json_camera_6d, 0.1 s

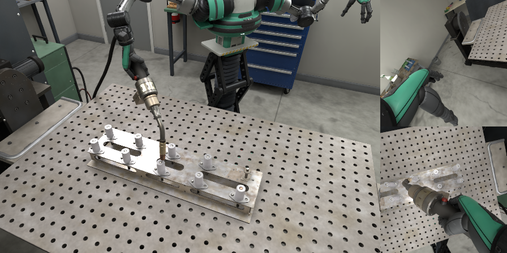R -173 -213 1069, 73 43 53, -64 71 30, 5, tips 21 47 120, 18 79 124, 4 56 124, -12 61 121, -28 65 109. L 838 -561 1377, 0 76 64, -51 -55 66, 96, tips 15 12 123, 21 -106 124, 4 -106 125, -13 -107 122, -28 -104 102. Base. Camera 916, 0 -77 -64
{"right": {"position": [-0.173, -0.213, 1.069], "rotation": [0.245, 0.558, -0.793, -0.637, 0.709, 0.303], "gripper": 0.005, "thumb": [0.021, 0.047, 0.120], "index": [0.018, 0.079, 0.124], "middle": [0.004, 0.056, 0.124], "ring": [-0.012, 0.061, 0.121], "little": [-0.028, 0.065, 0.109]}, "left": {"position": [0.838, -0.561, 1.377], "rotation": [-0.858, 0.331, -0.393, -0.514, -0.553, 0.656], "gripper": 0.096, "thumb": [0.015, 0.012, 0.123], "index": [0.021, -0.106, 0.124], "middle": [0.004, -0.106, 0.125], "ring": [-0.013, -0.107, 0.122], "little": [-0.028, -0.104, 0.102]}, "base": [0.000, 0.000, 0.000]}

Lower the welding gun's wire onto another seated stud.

{"right": {"position": [-0.174, -0.223, 1.062], "rotation": [0.241, 0.548, -0.801, -0.645, 0.707, 0.290], "gripper": 0.000, "thumb": [0.020, 0.068, 0.107], "index": [0.020, 0.060, 0.121], "middle": [0.004, 0.046, 0.120], "ring": [-0.012, 0.061, 0.121], "little": [-0.028, 0.065, 0.109]}, "left": {"position": [0.840, -0.561, 1.379], "rotation": [-0.858, 0.330, -0.395, -0.514, -0.552, 0.656], "gripper": 0.096, "thumb": [0.015, 0.012, 0.123], "index": [0.021, -0.106, 0.124], "middle": [0.004, -0.106, 0.125], "ring": [-0.013, -0.107, 0.122], "little": [-0.028, -0.104, 0.102]}, "base": [0.000, 0.000, 0.000]}
